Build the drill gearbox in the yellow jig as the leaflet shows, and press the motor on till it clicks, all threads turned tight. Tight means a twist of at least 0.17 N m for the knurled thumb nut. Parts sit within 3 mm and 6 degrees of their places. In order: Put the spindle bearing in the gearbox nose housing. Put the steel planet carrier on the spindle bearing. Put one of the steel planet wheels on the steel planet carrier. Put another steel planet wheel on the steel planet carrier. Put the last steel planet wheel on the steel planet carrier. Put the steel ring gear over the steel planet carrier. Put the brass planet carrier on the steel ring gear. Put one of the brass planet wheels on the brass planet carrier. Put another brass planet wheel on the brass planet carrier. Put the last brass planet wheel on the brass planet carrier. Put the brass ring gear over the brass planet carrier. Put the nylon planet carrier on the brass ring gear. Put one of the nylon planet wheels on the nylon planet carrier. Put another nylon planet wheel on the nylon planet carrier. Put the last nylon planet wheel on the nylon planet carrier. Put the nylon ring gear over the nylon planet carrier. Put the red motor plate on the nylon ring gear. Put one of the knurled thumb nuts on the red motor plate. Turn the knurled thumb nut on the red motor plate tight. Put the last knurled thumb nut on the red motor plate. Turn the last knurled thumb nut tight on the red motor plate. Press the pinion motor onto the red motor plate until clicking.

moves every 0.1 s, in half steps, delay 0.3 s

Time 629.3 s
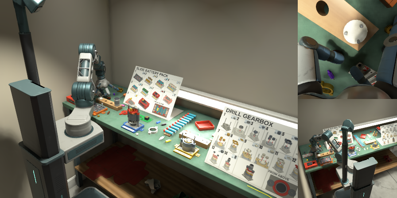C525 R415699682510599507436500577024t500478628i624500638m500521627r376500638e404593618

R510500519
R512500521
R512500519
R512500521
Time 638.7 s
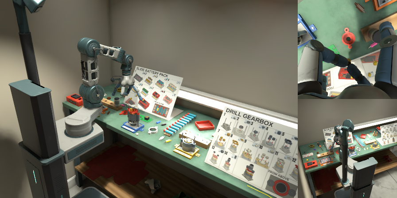C525 R466671620500600500535500594005t500488627i602500653m500513628r397500653e418577574

R579484416498506500500
R577486417498506500500
R579486418498508498500
R577486413500508498500
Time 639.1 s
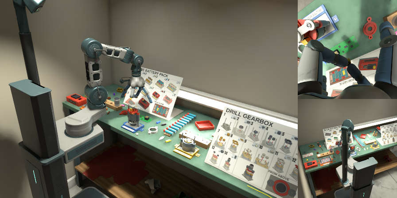C525 R483667603500600500539500592005t500488627i602500653m500513628r397500653e423577570

R577488413500506500500
R575492413500506500500
R575494411498506500500
R573494411498508498500
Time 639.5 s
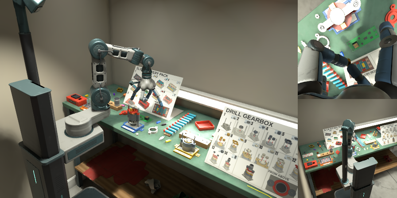C525 R499664585500600500543500590005t500488627i602500653m500513628r397500653e433577566

R573496411500508498500
R572500409500508500500
R570502407500508500500
R568506406498506498500
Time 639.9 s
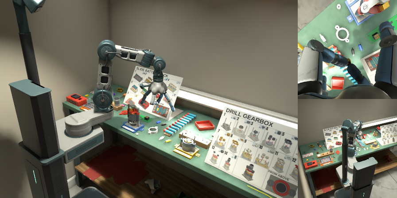C525 R515662567500600500547500588005t500488627i602500653m500513628r397500653e446578561

R566508406498506498500
R564512406500506498500t500501499m500496496r501500500
R562516404500506498500
R556518405500508498500
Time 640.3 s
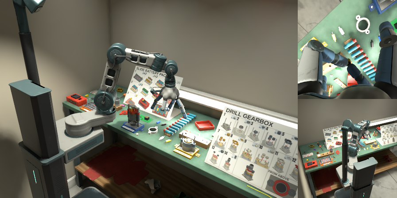C525 R530663547499600500552500586005t500488627i602500653m500513628r397500653e460580552

R549520411
R542520424498504498500
R533520437498504500500
R523516452
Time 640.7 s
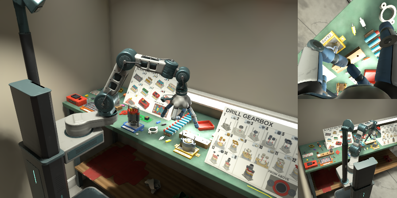C525 R543666527499600500556500583005t500488627i602500653m500512627r398500653e474585541

R516514465500502498500
R508524483
R502538496
R500546500
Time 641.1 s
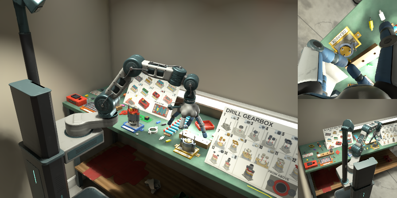C525 R550670513499600500558501582005t500488627i602500653m500512627r398500653e482591532

R500546500
R500536500
R500524502
Rt500502499m500497498
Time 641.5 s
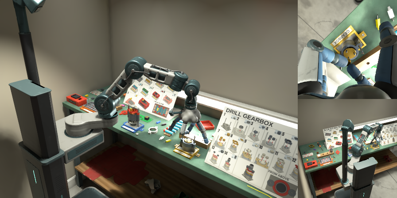C525 R551677511500600500558500581005t500488627i602500653m500512627r398500653e484592531

R498502500
hold
R500500500
hold
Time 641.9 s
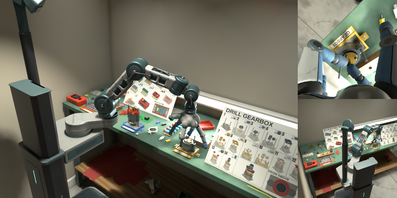C525 R551683511500600500558500581005t500488627i602500653m500512627r398500653e486594531

R500504500500504500500
R496508498500508500500
R496510498500508500500
R498510500
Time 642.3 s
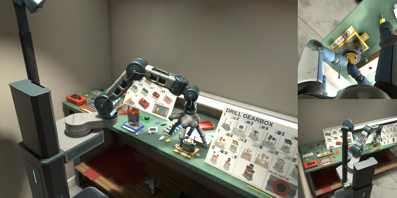C525 R551683511500600500558500581005t500488628i602500653m500512627r398500653e486594531

R500510502
R500510500
R500510500
R500512500
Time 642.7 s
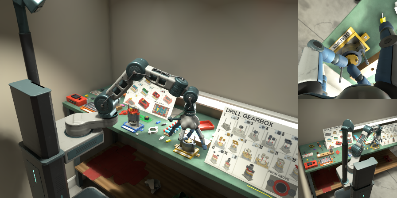C525 R550685511500600500562500579005t500488628i602500653m500512627r398500653e486594530

R500512500
R500506500
hold
hold
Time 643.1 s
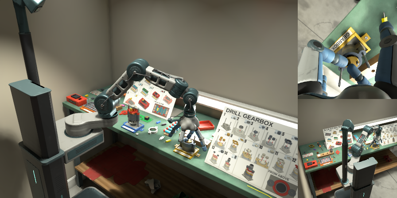C525 R551687511500600500562500579005t500488628i602500653m500512627r398500653e486594530

Rt500502498m500497498
Rt500501499m500499499
Rt500499500m500501500
Rt500497500m500503500
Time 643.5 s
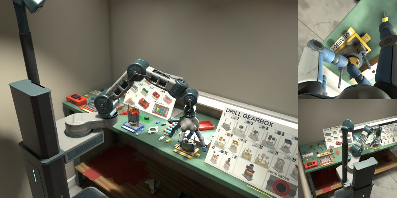C525 R551687511500600500562500579005t500488628i602500653m500512627r398500653e487595530

Rt500495500m500505500
Rt500492500i510500494m500507500r490500494
Rt500494500i514500491m500506500r484500490
Ri514500490r483500489
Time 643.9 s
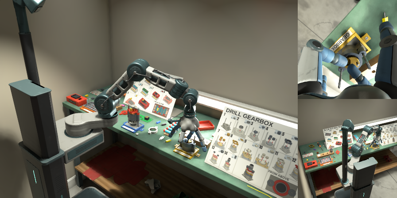C525 R551687511500600500562500579009t500486627i602500653m500514627r398500653e487595530

Ri512500491r488500491
R500496500i509500493r492500494
R500492500r496500496
R500484500i504500497
